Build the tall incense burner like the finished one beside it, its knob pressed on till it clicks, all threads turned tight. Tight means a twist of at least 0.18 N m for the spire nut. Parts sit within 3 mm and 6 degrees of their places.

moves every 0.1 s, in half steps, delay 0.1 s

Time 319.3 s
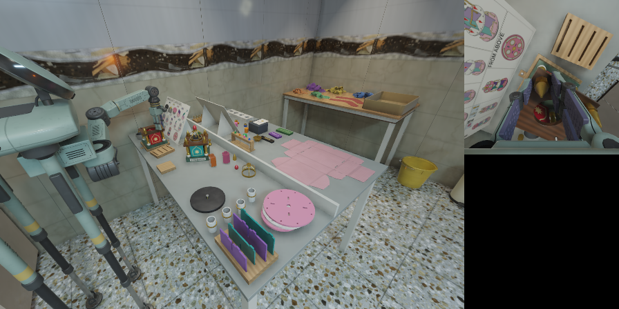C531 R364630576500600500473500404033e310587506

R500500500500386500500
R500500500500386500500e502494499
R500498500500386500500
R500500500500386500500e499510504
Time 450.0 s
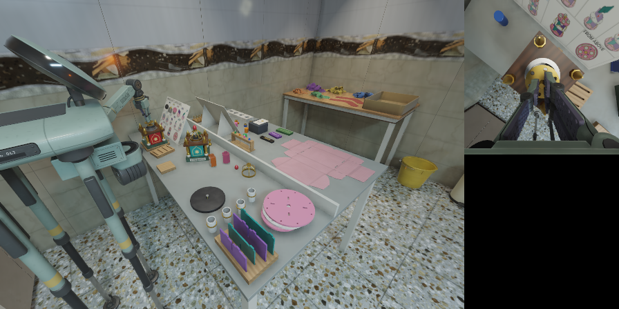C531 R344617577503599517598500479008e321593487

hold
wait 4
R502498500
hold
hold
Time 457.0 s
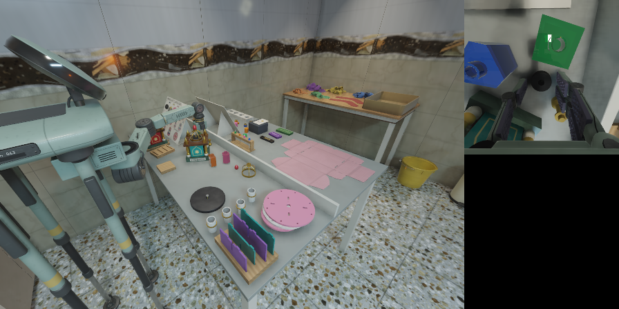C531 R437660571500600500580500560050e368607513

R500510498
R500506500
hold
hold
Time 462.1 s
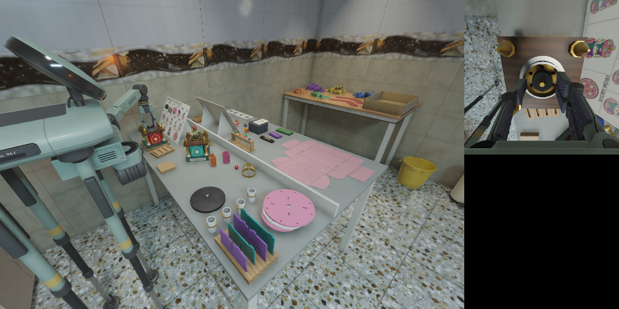C531 R345627578500600500580500560050e328593493

R502488499
R511454490
R526430478502500500486
R550440459
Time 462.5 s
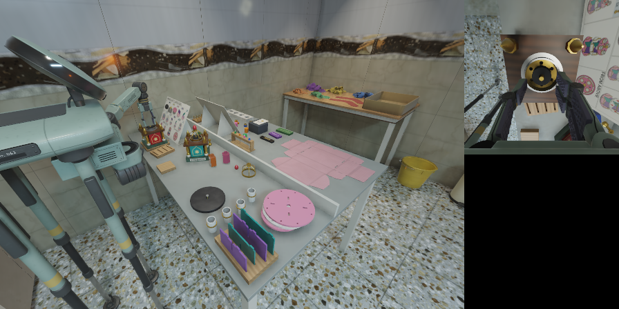C531 R346621577500600500580500560050e329591493

R568466443
R583484432500500500500
R591490426502500499500
R594494423
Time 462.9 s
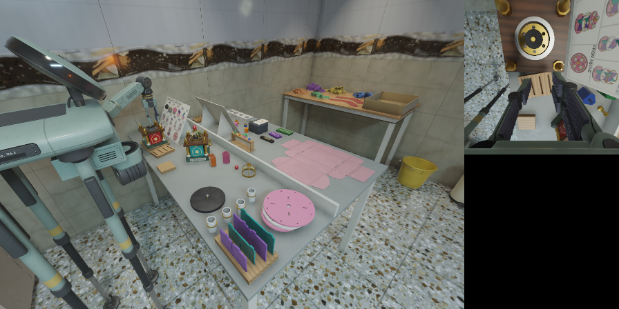C531 R362614564499600502580499560036e326586488

R591494424500500500500
R593494425500500500500
R593494425500500498500e501502502
R591494424e508504510
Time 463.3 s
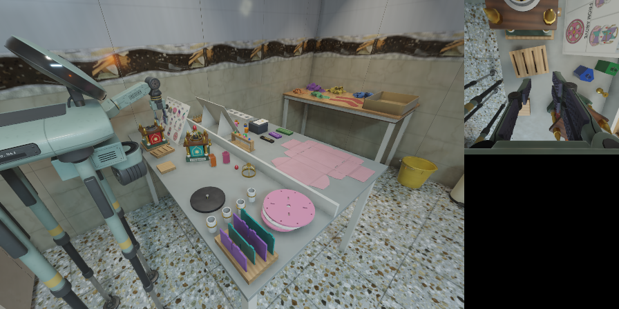C531 R379612549499600504580499560036e323582484

R594496423500500498500e516504518
R593496425e525502523
R591494426500500500500e532498527
R594494423500502500500e541500533
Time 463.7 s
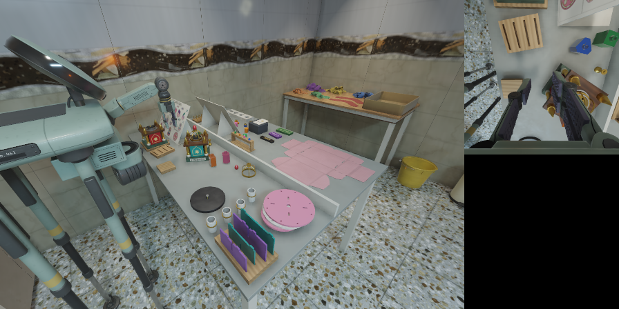C531 R401611531499600505580497560036e326583487

R593494425500502498500e548500537
R592496428500500498500e556502539
R596500429e568496540
R599508436e574488533
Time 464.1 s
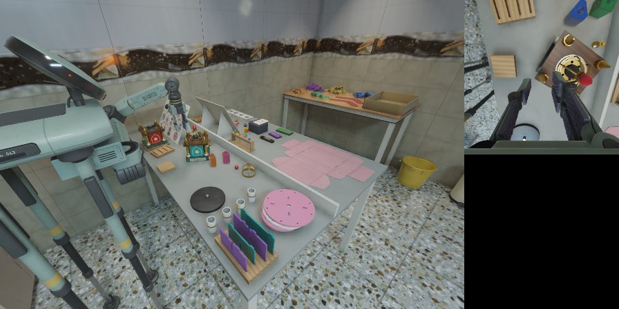C531 R421610514499600507580496560036e337582494

R598516446
R602524454
R606530457496500499500
R605532459
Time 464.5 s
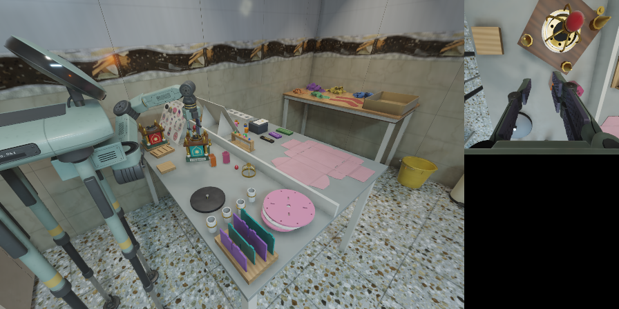C531 R443614503499600506580497560036e354578500

R607532459497500497500e598498519
R605530459e597502514
R607532459499500498500e601504507
R609532459499500498500e609522509
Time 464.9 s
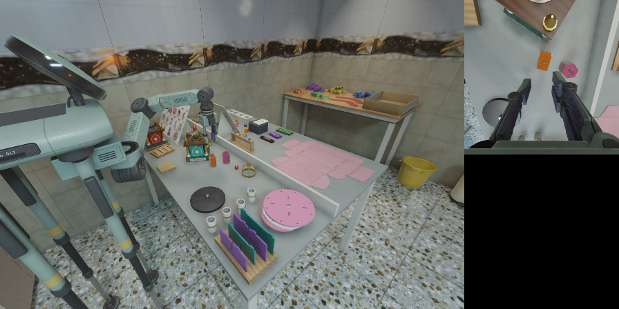C531 R466621493499600504580498560036e376577504

R607532461497500497500e609540509
R605532460e608532496
R607534459498500500500
R609532459499500498500
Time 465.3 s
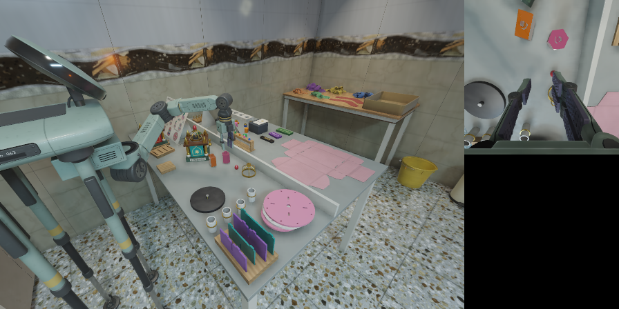C531 R489627484499600502580499560036e400582504

R607534461499500498500
R593536466499500498500
R577536472499500498500
R551534484
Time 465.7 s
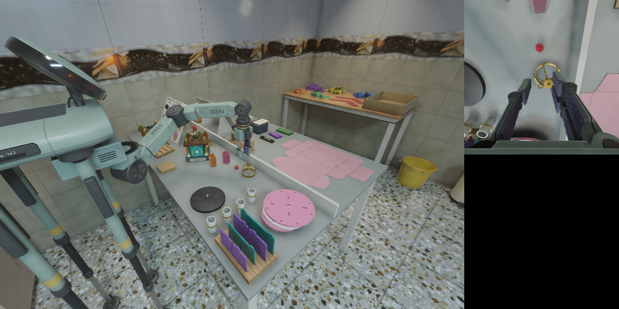C531 R510635475499600501580500560036e422586497

R528526495
R510514501
hold
hold
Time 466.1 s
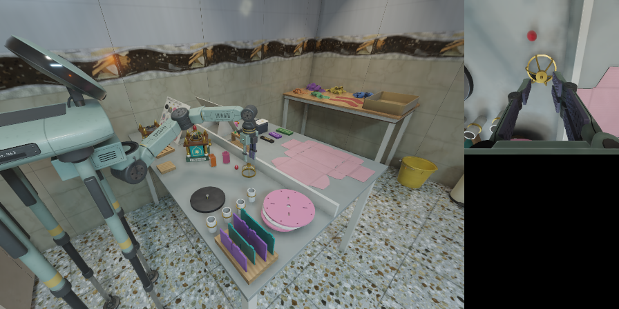C531 R516639473500600500580500560036e429589494

R500524502
R500546502
R500544502
R500524502500500500478
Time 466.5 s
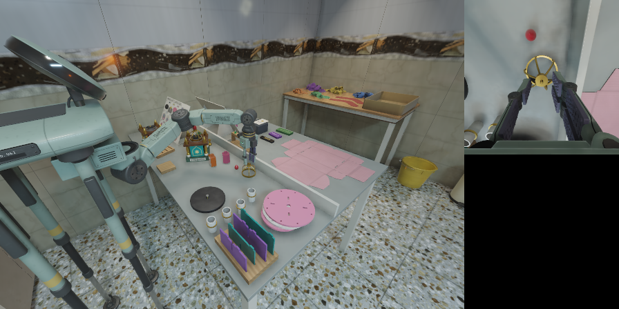C531 R516644473500600500580500560036e428591495

R498510500
R500506500
hold
hold
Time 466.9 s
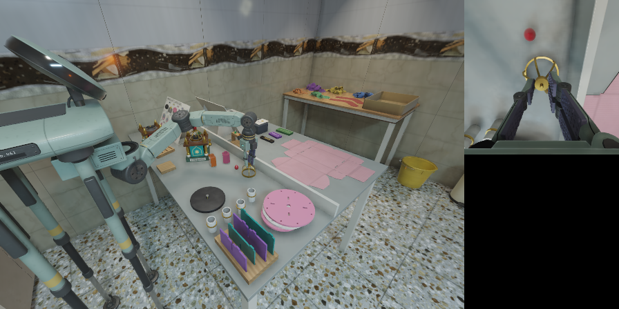C531 R515648473500600500580500560023e428593496

hold
hold
R500450500
R498402501
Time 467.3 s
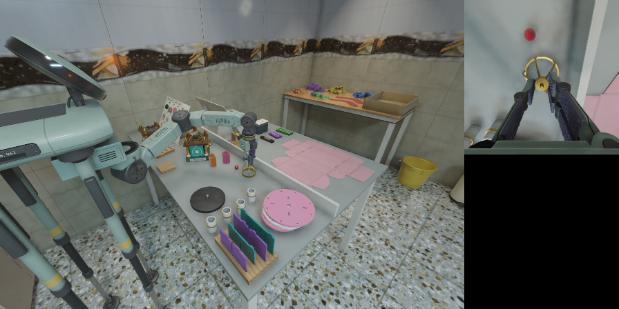C531 R515647473500600500580500560022e428593496

R486384505501502496500e488454489
R470402513503504495500
R445422529508506494500
R424438539511508490500
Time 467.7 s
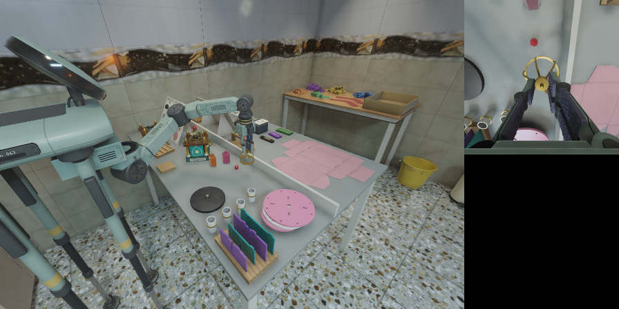C531 R511625475503600502581496559022e425584494

R410450545511510488500
R406456546511510488500e389486532
R404456546513512489500e396514536
R403456548515512489500e400520530
